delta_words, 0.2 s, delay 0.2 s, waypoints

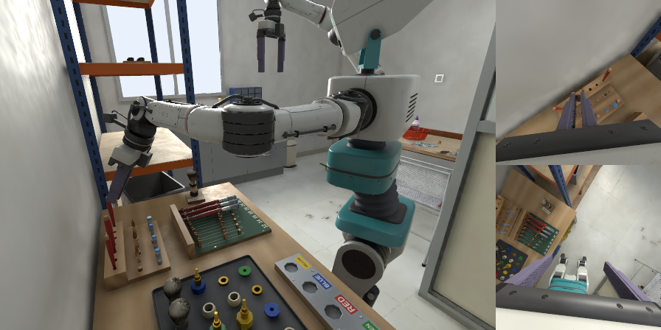R 95 -22 1067, 0 100 0, 62 0 78, 128. L -368 301 599, -50 86 0, -1 0 100, 12. Base. Camera 1316, -1 34 94, 100 2 0

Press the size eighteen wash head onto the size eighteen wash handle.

R down 1 away 1 L left 21 up 1 near 18 tipaway 0 close 12 B500500500
